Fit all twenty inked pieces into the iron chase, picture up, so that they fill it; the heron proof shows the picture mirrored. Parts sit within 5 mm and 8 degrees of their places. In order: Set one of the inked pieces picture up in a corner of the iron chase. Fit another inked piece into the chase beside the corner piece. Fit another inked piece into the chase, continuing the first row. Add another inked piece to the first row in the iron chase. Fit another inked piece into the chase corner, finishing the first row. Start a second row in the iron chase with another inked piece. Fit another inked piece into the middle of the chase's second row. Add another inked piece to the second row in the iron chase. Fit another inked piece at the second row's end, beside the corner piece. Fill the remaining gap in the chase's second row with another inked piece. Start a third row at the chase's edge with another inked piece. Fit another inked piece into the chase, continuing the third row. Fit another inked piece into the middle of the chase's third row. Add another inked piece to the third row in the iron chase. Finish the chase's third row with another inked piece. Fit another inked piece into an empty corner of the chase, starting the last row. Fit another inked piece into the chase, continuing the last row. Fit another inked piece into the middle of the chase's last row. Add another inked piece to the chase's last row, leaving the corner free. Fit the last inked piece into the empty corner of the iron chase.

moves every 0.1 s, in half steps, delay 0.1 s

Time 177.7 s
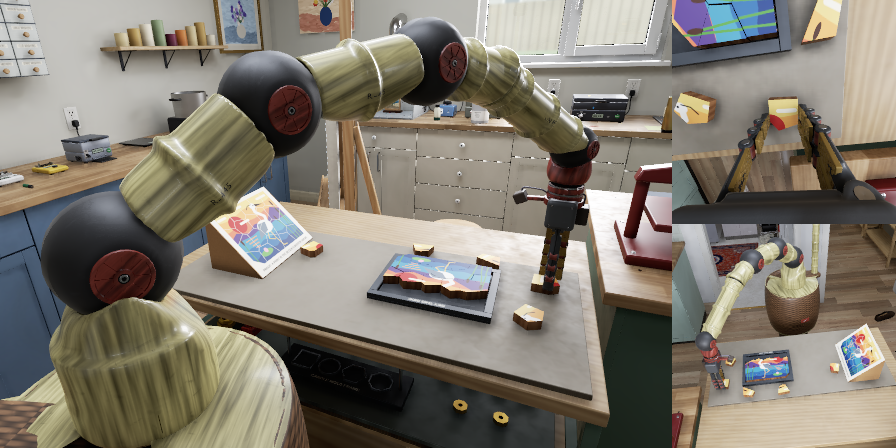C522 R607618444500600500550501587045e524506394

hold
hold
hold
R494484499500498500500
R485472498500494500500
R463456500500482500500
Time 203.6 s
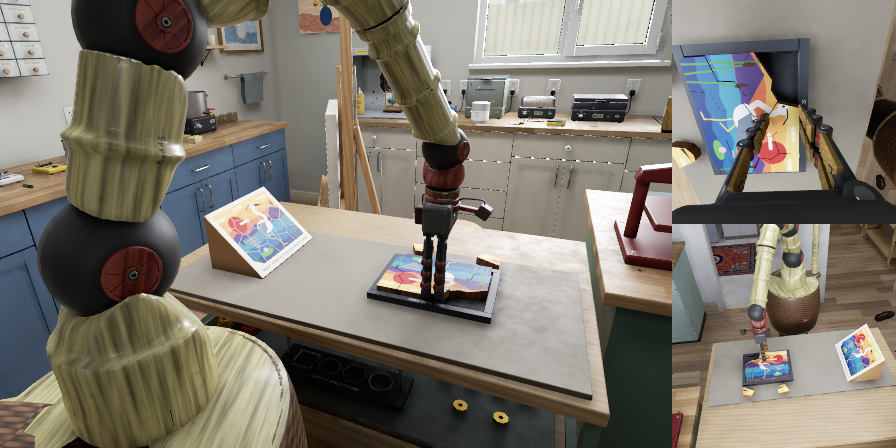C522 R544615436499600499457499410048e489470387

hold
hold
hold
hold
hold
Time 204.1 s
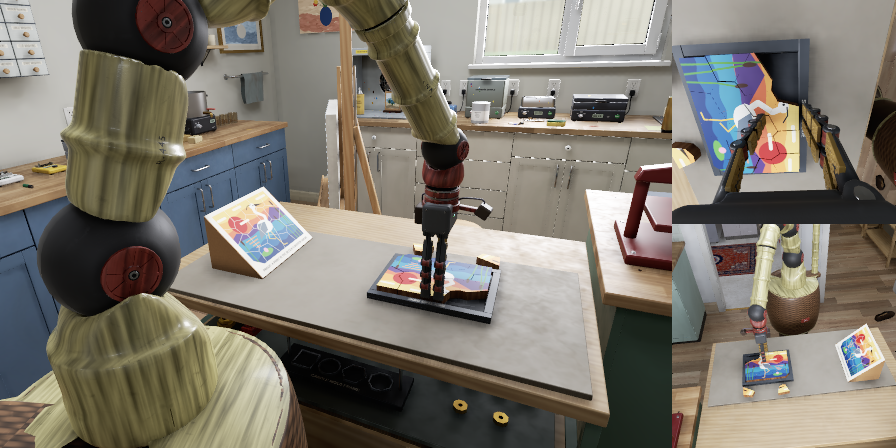C522 R544615436500600499457499410063e489470387

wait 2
R497490498503500499489
R497484501
R499478513500498500500
R501478531
R503486559500496500500
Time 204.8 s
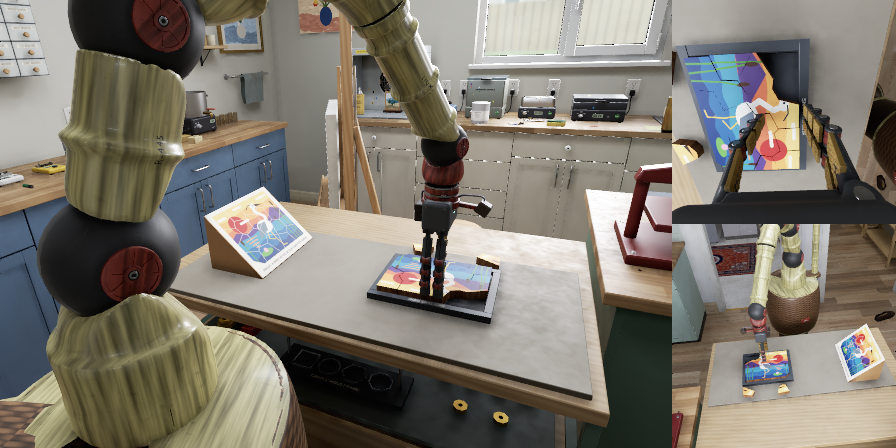C522 R544612437500600500458499409063e488469388

R503494587
R506498611500494500500
R507496626500494500500
R507494633501494498500
R506494630503494499500
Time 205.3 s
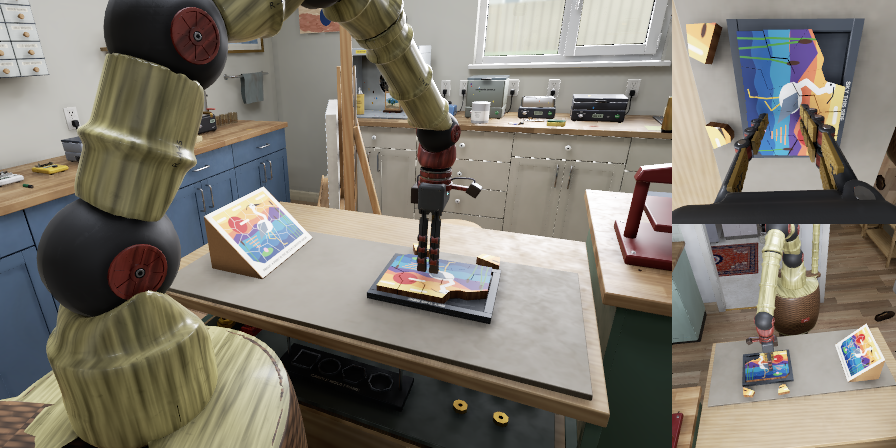C522 R546611460499600499461498408052e490476399

R506496619503494499500
R505500600503494499500
R502502573
R501502547503498499500
R500502521
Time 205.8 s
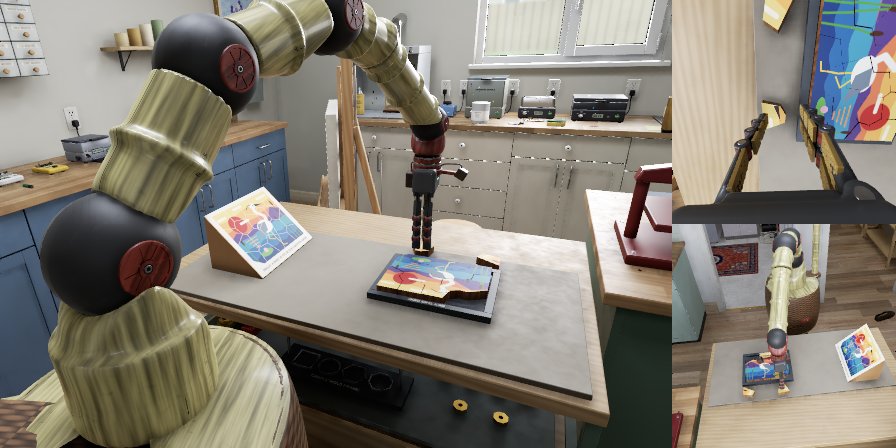C522 R548612489500600499466499406052e492491416

R499502506
hold
hold
R499498497
hold
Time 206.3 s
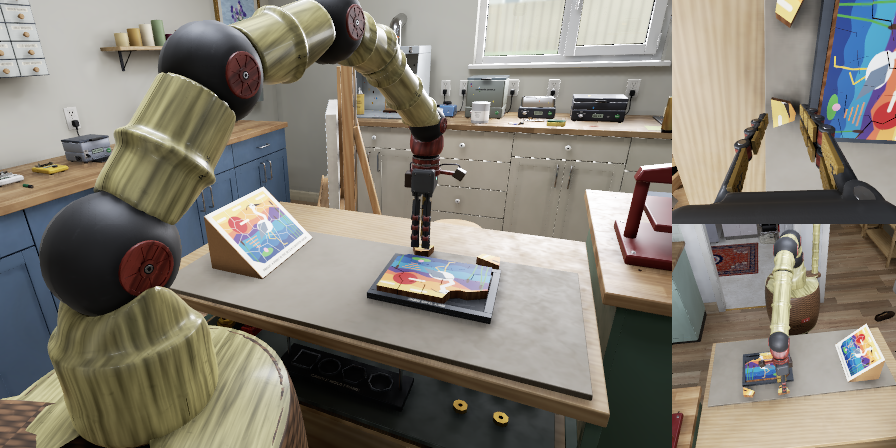C522 R548613491500600499466499406052e492492416

hold
hold
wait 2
R497504498
R498512499
R498518499
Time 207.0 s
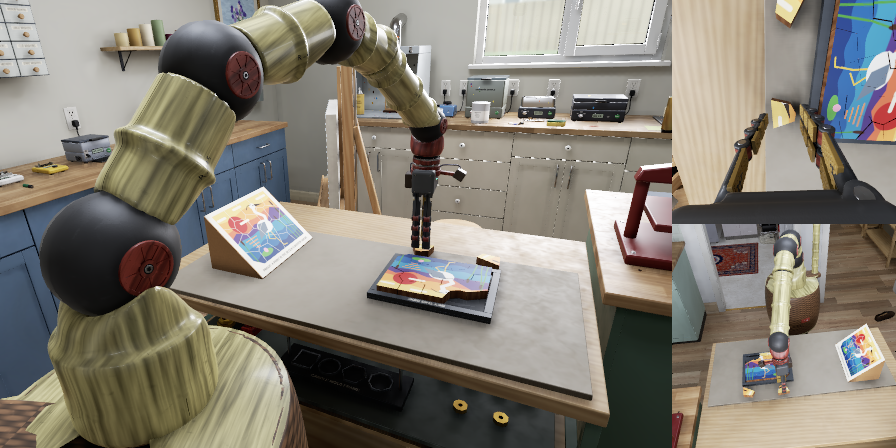C522 R548614491500600500466500406052e492492416

R498516499
R497510498
hold
R499498497
R499496497500500500479
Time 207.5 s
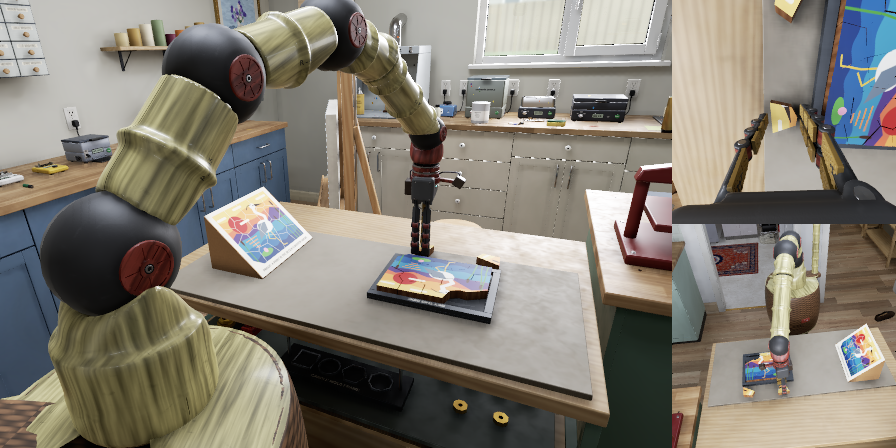C522 R548618491500600500466499406052e493495417

hold
hold
hold
hold
hold
hold
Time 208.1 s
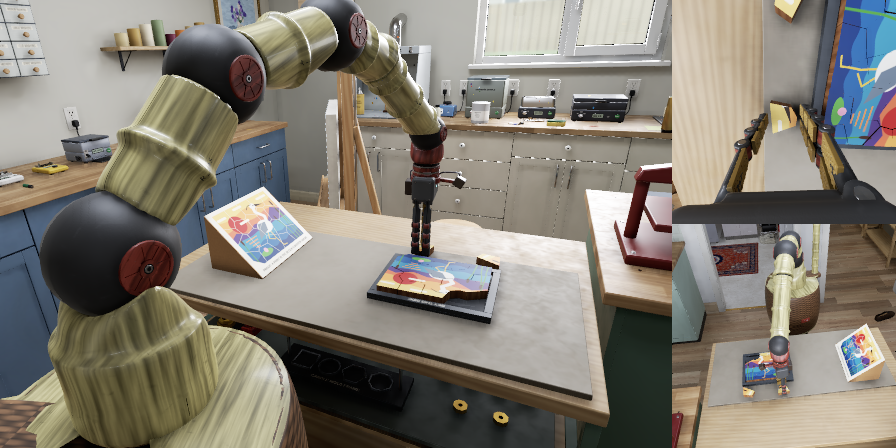C522 R548618491500600499466499406050e493495417

hold
hold
hold
hold
hold
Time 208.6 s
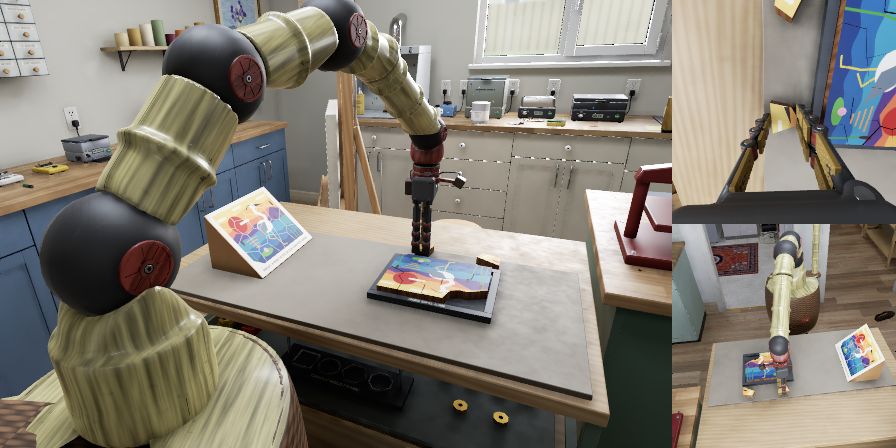C522 R548618491500600499466499406040e493495417

hold
hold
R498486496500502500500
R498472492500508500500
R499456481501524498500
R500448468500542500500
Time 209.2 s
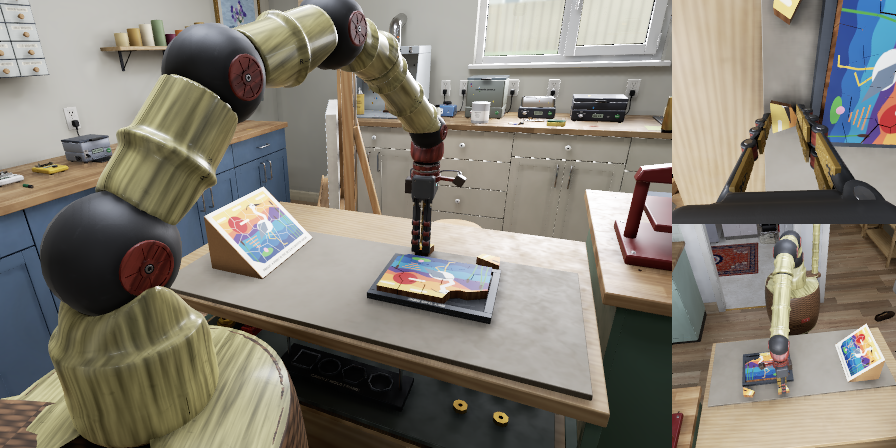C522 R548615490500600499462499407040e492492415

R501452454500562500500
R503462446500578500500
R505480438500590500500
R504490436499596502500
R504498433499598502500
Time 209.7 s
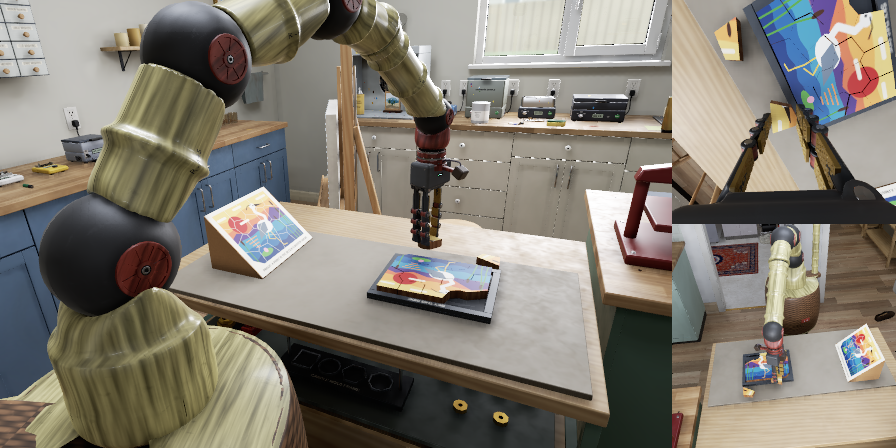C522 R549607479500600500420500440040e491483408

R505496434500598500500
R504496433500598500500
R503494435500598500500
R504496433499596502500
R504498433499596502500
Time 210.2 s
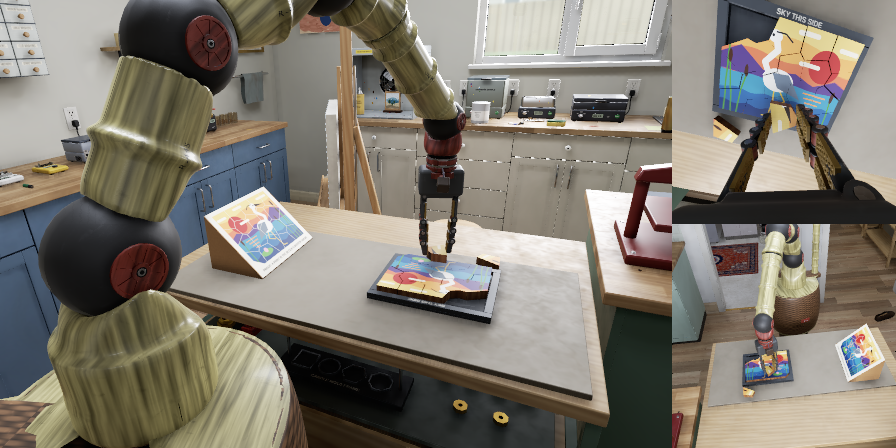C522 R551607462500600501404500530040e491475398

R505498434497598501500
R504494436498598499500
R504496433498598499500
R504496433500598500500
R504496433500596500500
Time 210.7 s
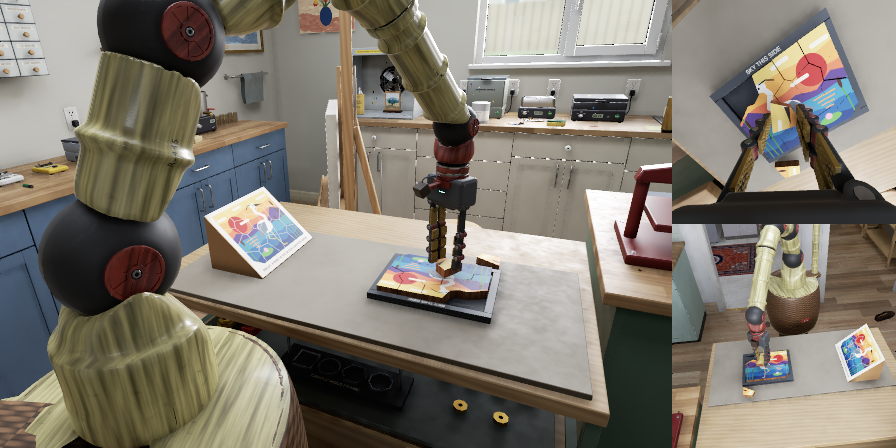C522 R552607445500600499459501591040e491471389

R504496436499594502500
R503498442500586500500
R503500451500576500500
R500502463500556500500
R500502475500536500500
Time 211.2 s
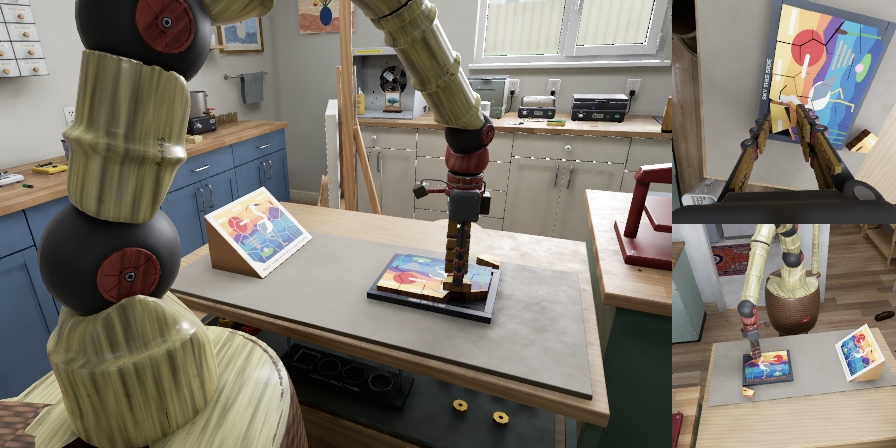C522 R554607431500600500532500595040e491468383

R499504486498518499500
R499502495
hold
hold
hold
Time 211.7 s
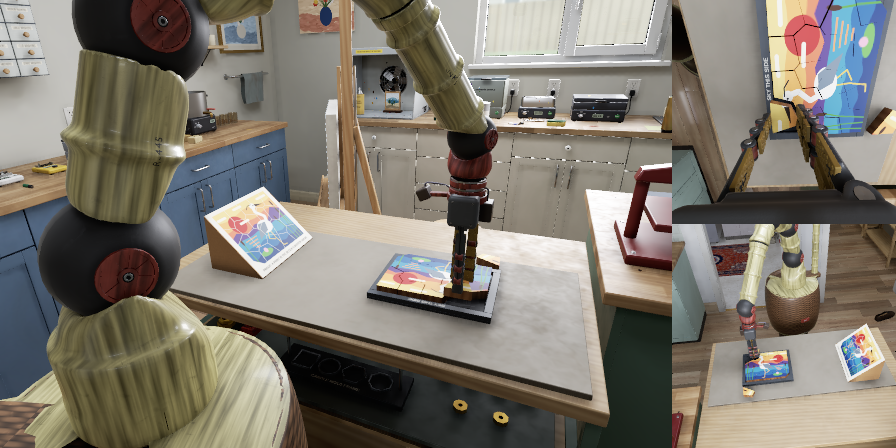C522 R554609429500600499543501590040e491468382

hold
R498502499
R498506499
R498510499
R498508499
R496508500
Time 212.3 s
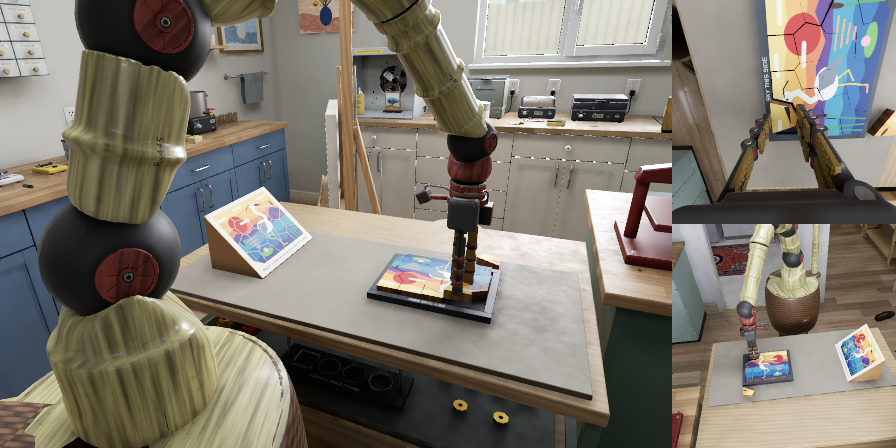C522 R554611429500600499543501591040e492469383

R496506502
R496504502
R498504503
R497504501
R498504499
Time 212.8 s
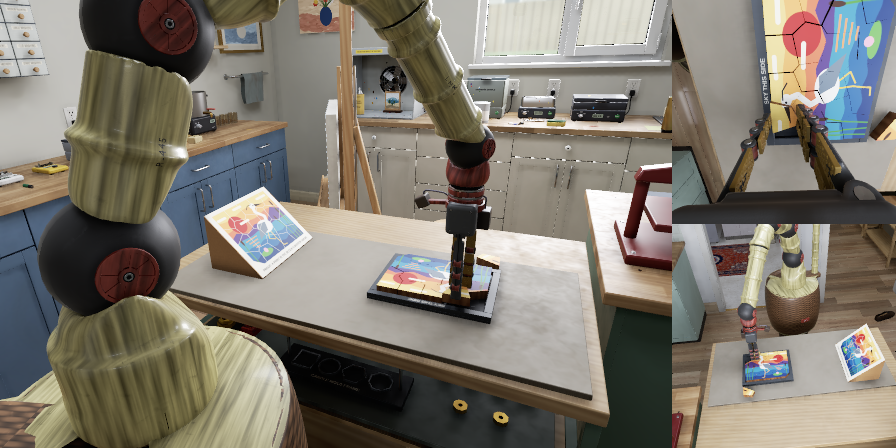C522 R554613430500600499542501591040e493471384

R498504499
R498504499
hold
hold
hold
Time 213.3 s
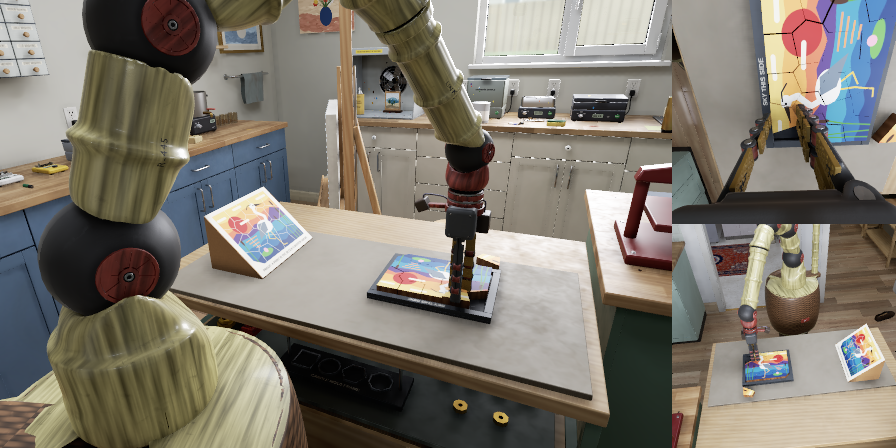C522 R554614430500600499542501591040e493471385

R498496496502500501515
hold
hold
hold
hold
hold
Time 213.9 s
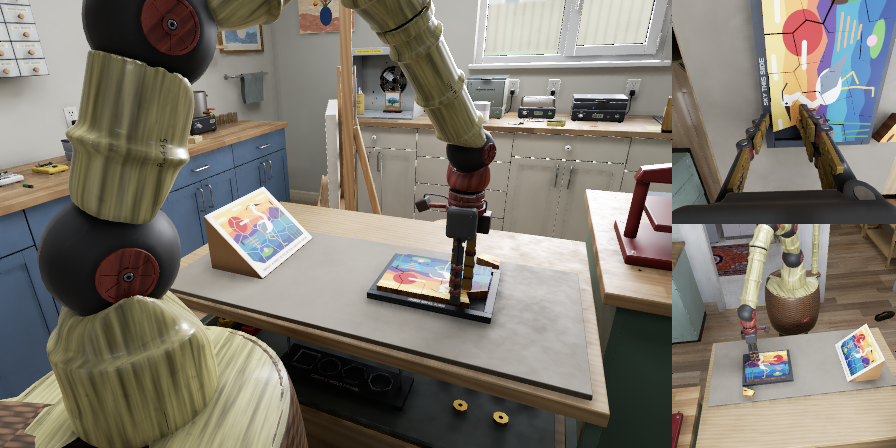C522 R554614430499600500543500590053e493471384

hold
hold
R498490499500500500508
R499484502500502500500
R504478509501510498500
R512480519500522500500
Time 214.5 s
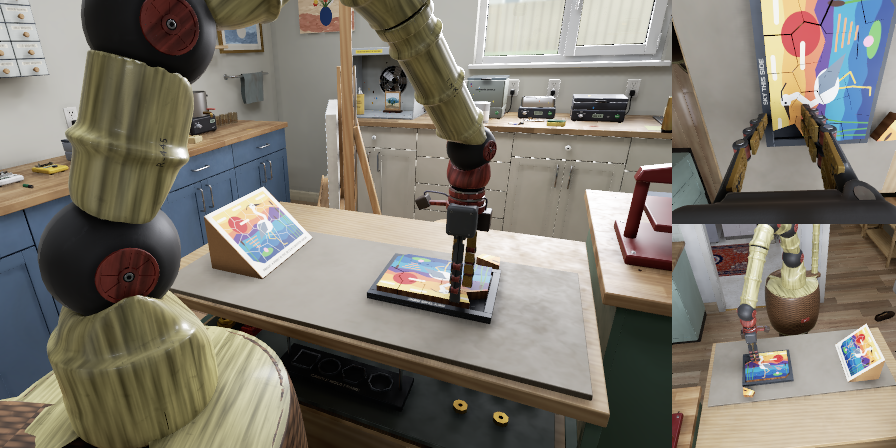C522 R554613430499600500543500590055e493471384

R526486535500540500500
R538494554500556500500
R549498572500570500500
R555496582500580500500
R555496585501586498500
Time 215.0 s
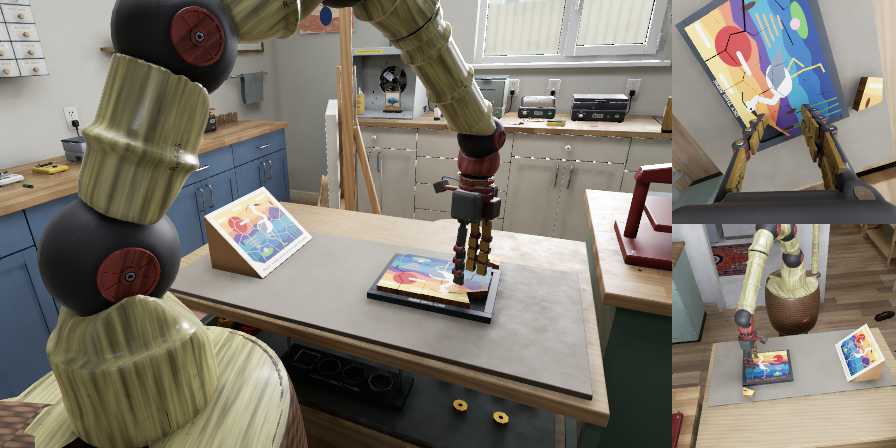C522 R563611443499600499578501563059e497476390

R558494584501588498500
R558494584501588498500
R556496583501586498500
R551498575501578498500
R544500564502566497500
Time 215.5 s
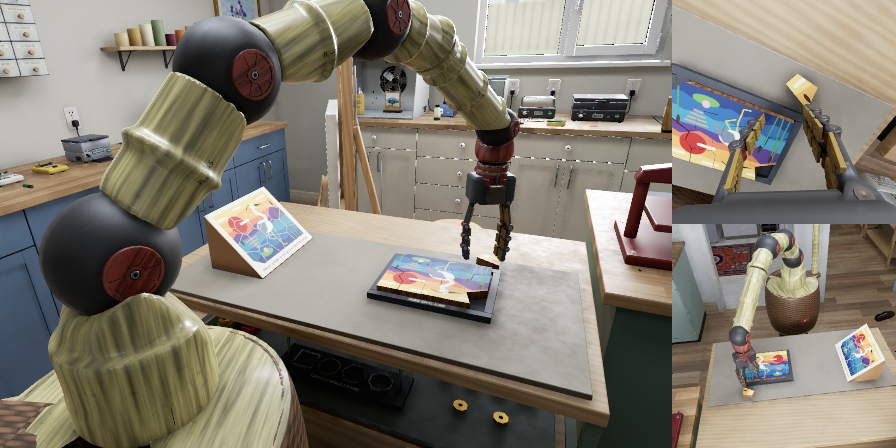C522 R578611465499600498600501492063e507491402

R532502546504548498500
R518504529503532499500
R508504514501516498500
R501502505501506498500
hold
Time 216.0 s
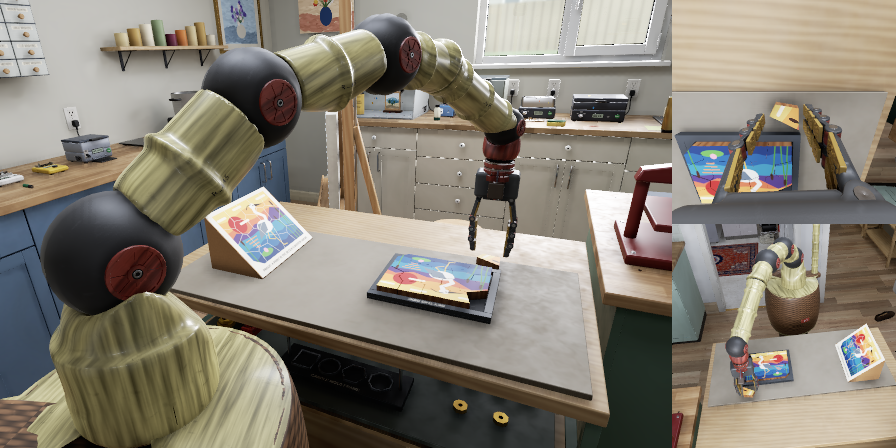C522 R585613474499600499592500461063e511504409

hold
hold
hold
R497506498
R497514498
R498520496
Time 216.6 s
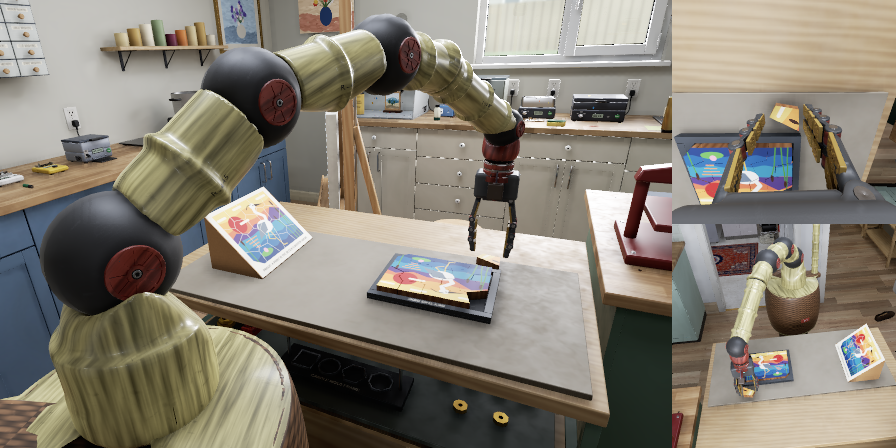C522 R584614474500600499592500461063e512504409

R499516497
R498510496
R497502498
hold
hold
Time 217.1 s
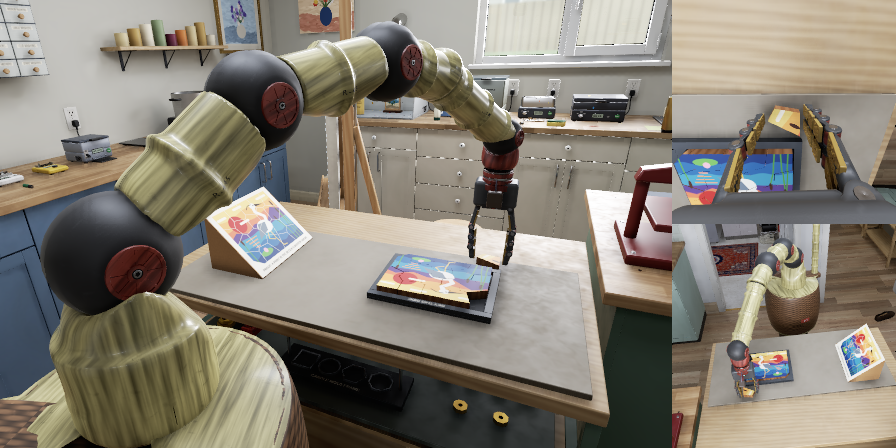C522 R584618474500600500592500461063e512506409

R498496499500500500480
hold
hold
hold
hold
hold
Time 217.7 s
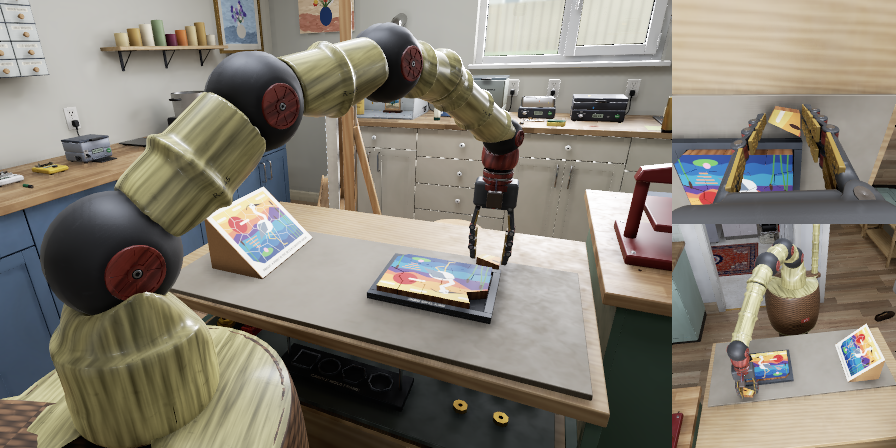C522 R585618474500600499592500461053e512506409

hold
hold
hold
hold
hold
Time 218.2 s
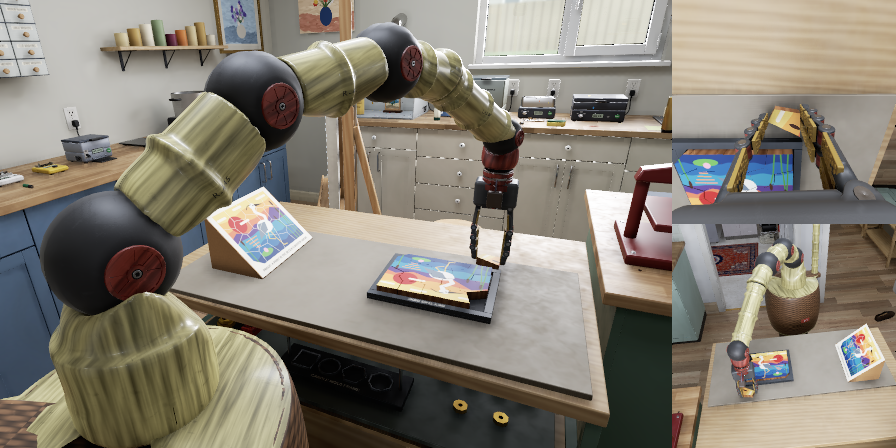C522 R585618474500600499592500461052e512506409

hold
R496484495500498500500
R493472489500492500500
R490456478501478498500
R481450464500460500500
R476450449500442500500
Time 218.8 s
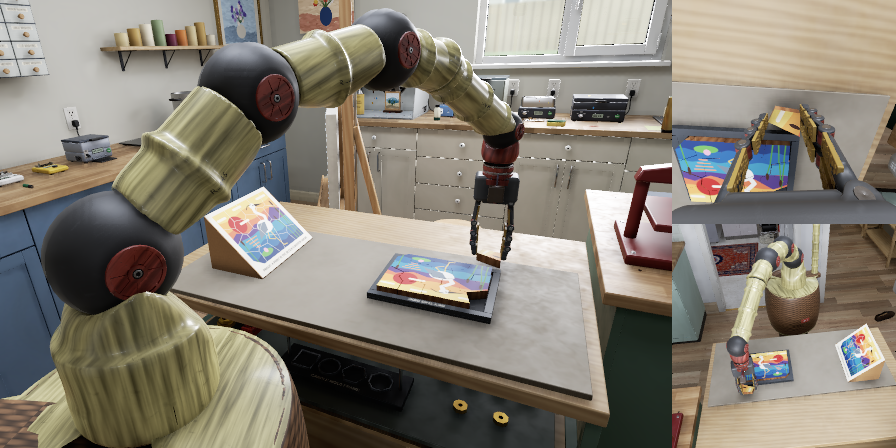C522 R583612470500600500597500475052e510498406

R469462437499426502500
R465480427499416502500
R466490426500412500500
R465496425498410499500
R463496424497410501500
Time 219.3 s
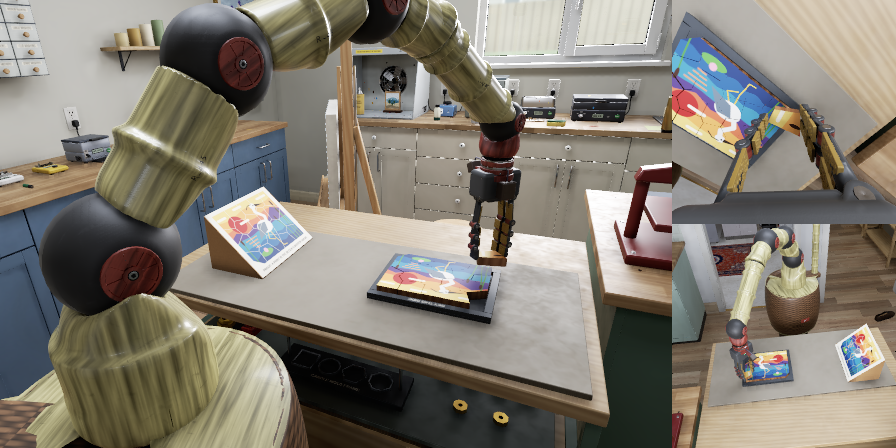C522 R576607455500600501593500537052e505486398

R463498424497408501500
R464496426499408502500
R464496426500410500500
R464496426500412500500
R468498431498420499500
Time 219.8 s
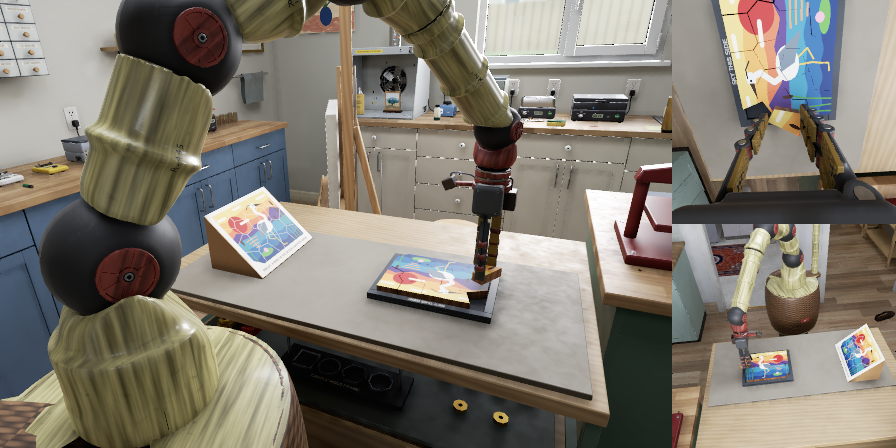C522 R567607435500600501532499595052e498473385

R472500440497430501500
R480502459497448501500
R485504473499466502500
R494502487500484500500
R497502494500494500500
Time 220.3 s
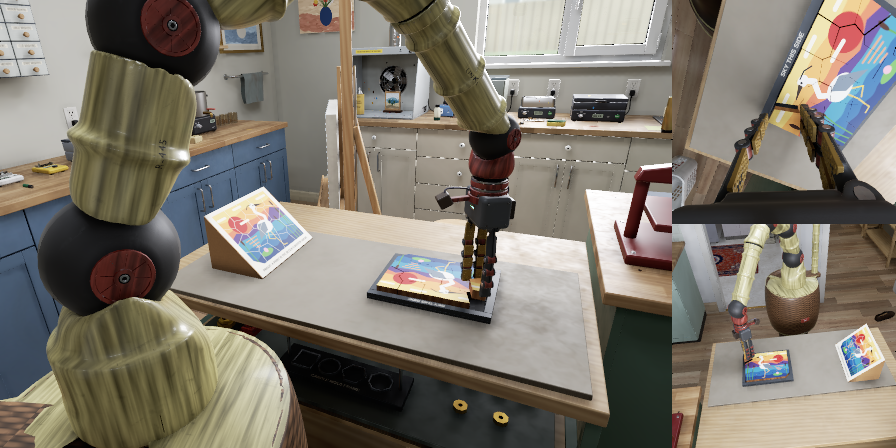C522 R562608426499600500492500600052e496470381

hold
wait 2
R497496498
R497500498
R497506498
R499510497
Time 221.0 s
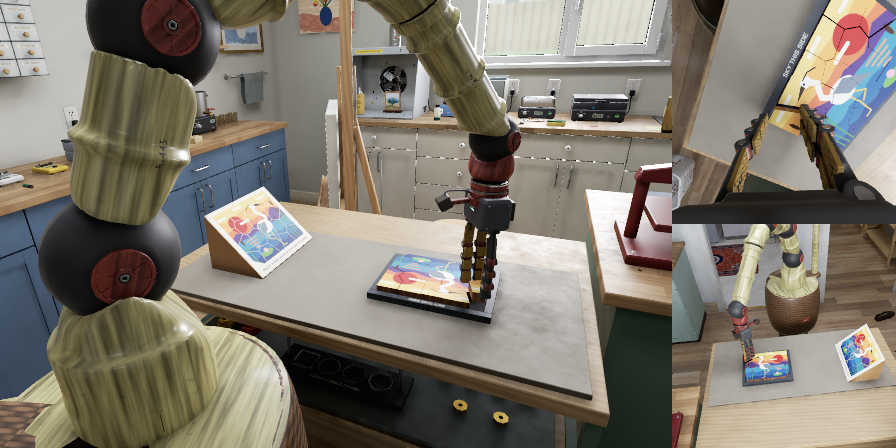C522 R562609425499600500491500600052e496471381

R499510497
R498506499
R495506501
R494504503
R495504501
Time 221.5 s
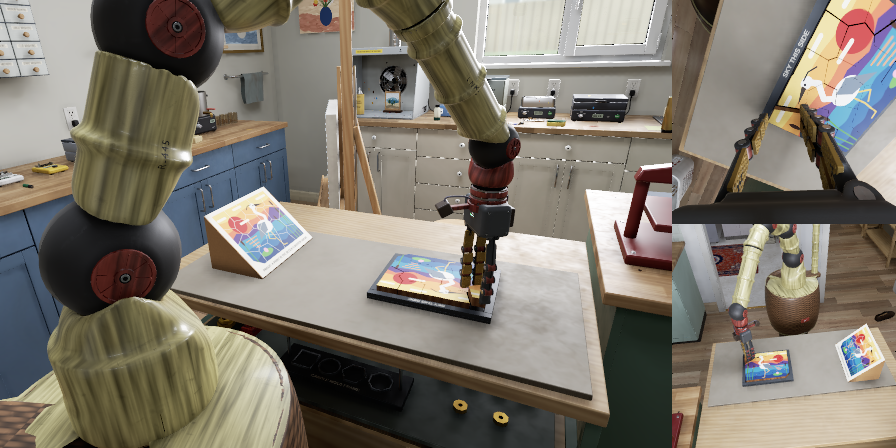C522 R562612426499600500491500600052e497472382

R497504501
R497504498
R497504498
R497504498
hold
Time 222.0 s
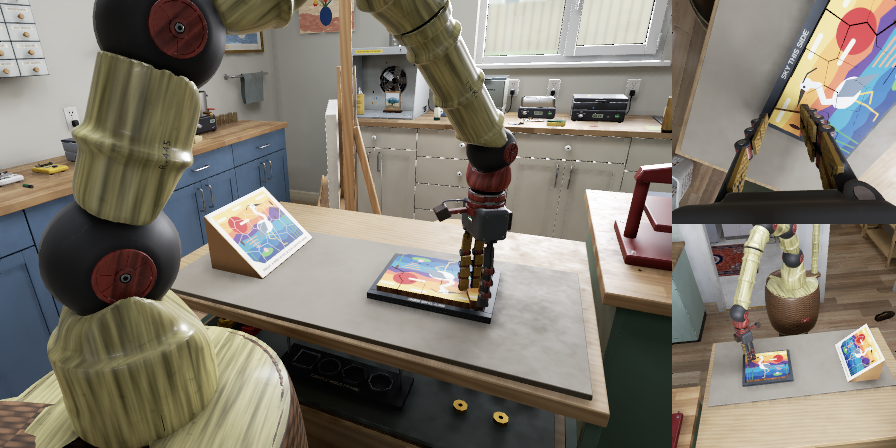C522 R562614426499600500491500600052e497473383

hold
hold
R498498499500500500515
hold
hold
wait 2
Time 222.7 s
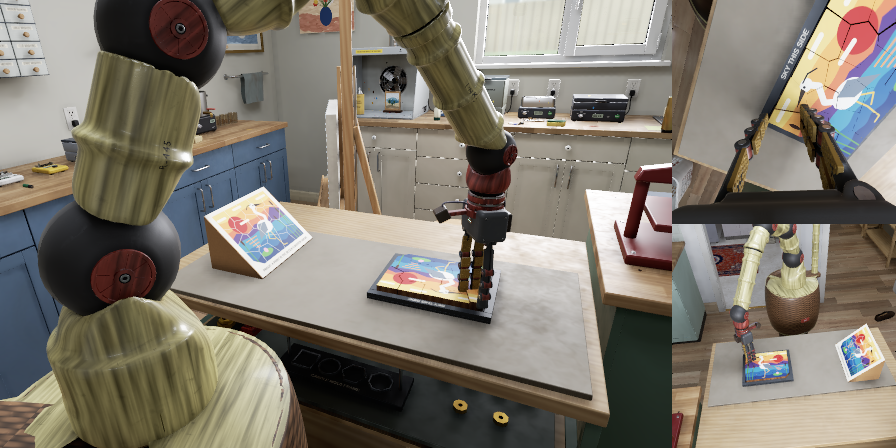C522 R562615426499600500491500600055e498473383

hold
hold
hold
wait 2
R497486498500500500540
R496476500500500500540
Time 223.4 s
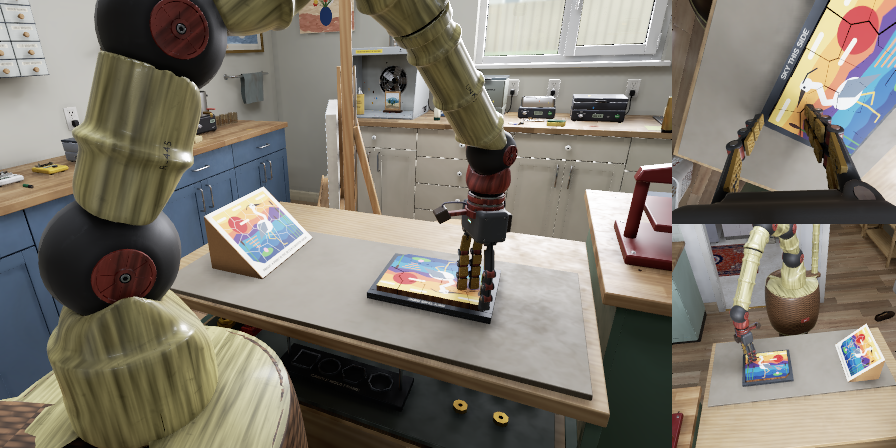C522 R561614426499600500491500600067e497473383

R495460504501500498540
R493450508500500500540
R489436515500500500540
R486432517500500500540
R485428522500500500540
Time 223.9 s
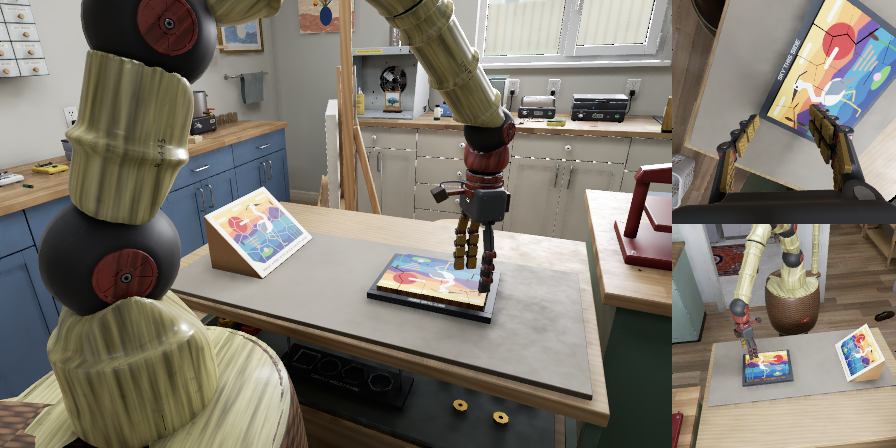C522 R560602429500600500491500600090e492467381

R485426522500500500540
R485426522500500500533
R485430519
R487442515
R491454511
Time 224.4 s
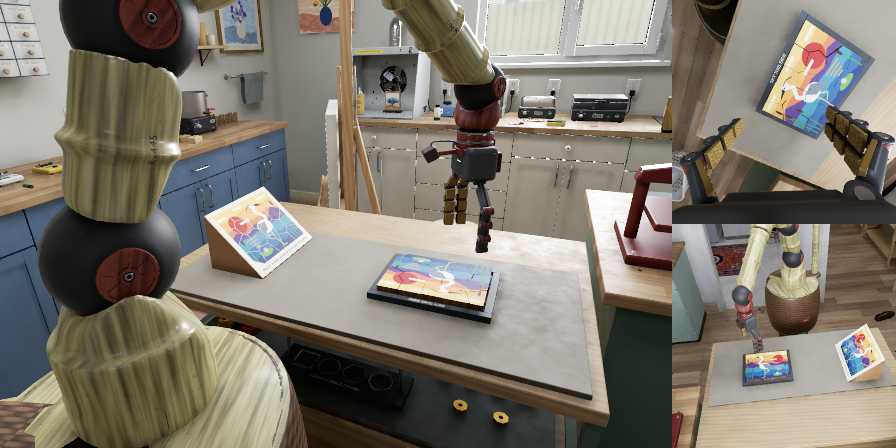C522 R557585434500600500491500600132e485461379

R494472506
R496486502
hold
hold
R497496498
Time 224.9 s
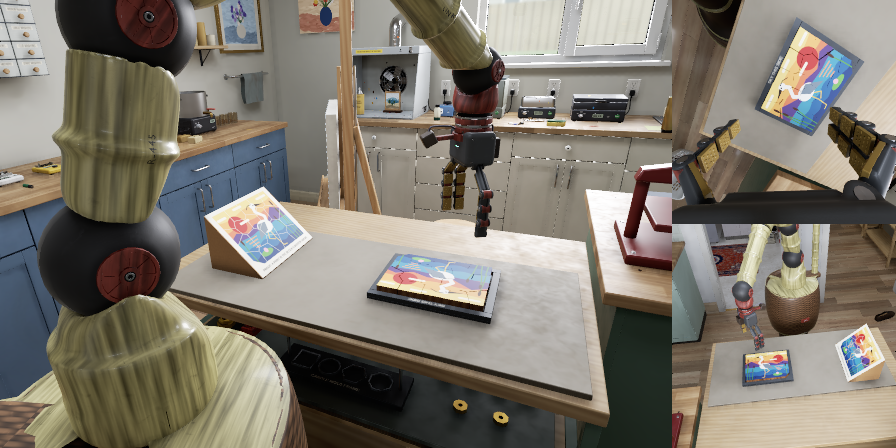C522 R556582436500600500491500600132e484460379

hold
hold
hold
hold
hold
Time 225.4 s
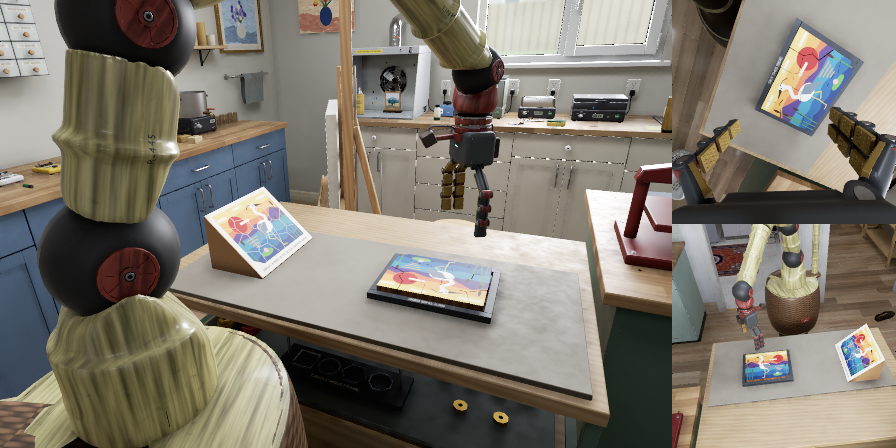C522 R556582436500600500491500600132e484460379

hold
hold
hold
hold
hold
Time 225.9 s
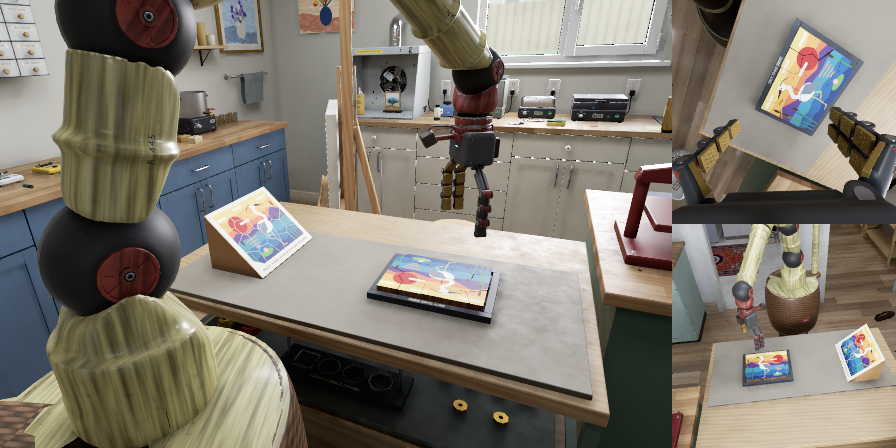C522 R556582436500600500491500600132e484460379

done
